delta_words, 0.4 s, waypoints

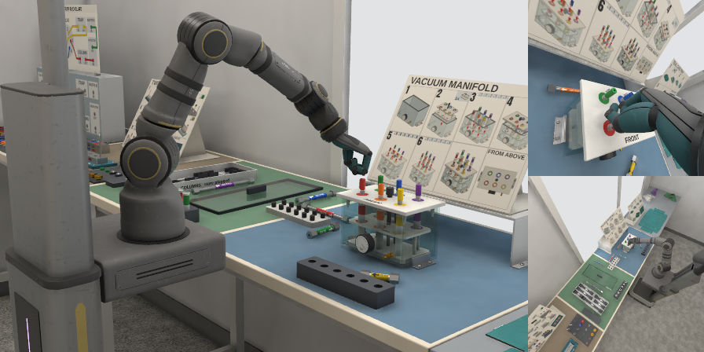R 211 390 1598, 0 100 0, 99 0 -10, 0, tips 29 55 86, 17 35 54, 5 34 54. Base. Camera 553, 0 23 97, 100 0 0

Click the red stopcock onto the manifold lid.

R left 7 down 29 near 5 tipaway 1t500501500i500500500m500500500 B500500500
